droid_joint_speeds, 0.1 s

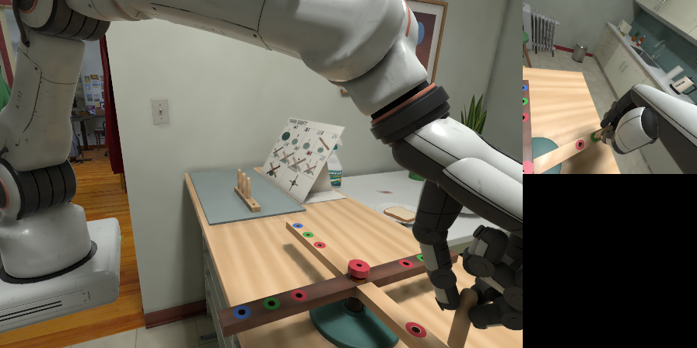R joints 50 26 81 -12 42 -7, 546 -547 164, 3 2 -100, 60 -80 0, 4, tips 22 52 176, 34 76 178, 9 77 177, -15 61 79, -31 60 72. Torso joints 471. Base. Camera 247 -666 367, 42 86 -28, 90 -43 1

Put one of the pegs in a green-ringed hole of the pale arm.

[0.05, 0.10, -0.09, 0.13, 0.12, -0.15, 1.00, 0.000, 0.000, 0.000, 0.000, 0.000, 0.000, 0.000, 0.000, 0.000, 0.000, 0.000, 0.000, 0.000, 0.000, 0.000, 0.000, 0.000, 0.000, 0.00]
